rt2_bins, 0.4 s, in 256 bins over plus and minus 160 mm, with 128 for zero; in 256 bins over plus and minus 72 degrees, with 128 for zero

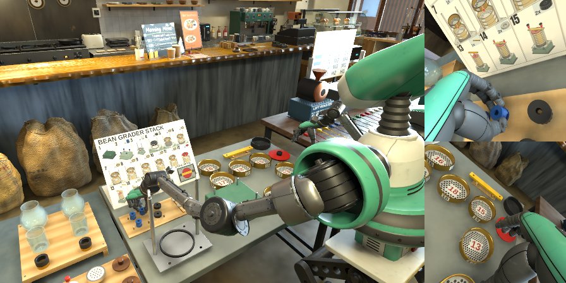R 464 -248 218, 0 0 -100, 100 0 0, 96, tips 15 -12 123, 21 106 124, 4 106 125, -13 107 122, -28 104 102. L 669 445 30, 0 0 -100, -91 -42 0, 15, tips 15 -30 124, 24 -59 125, 6 -62 125, -10 -40 59, -21 -40 54. Base. Camera -212 717 790, 73 -51 -45, -56 -83 1

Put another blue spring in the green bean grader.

0 128 128 128 128 128 128 0 128 128 128 128 128 128 128 128 128 128 128 128 128 128 128 115 119 171 128 128 123 253 128 127 128 128 128 128 128 128 128 128 128 127 127 127 126 128 128 128
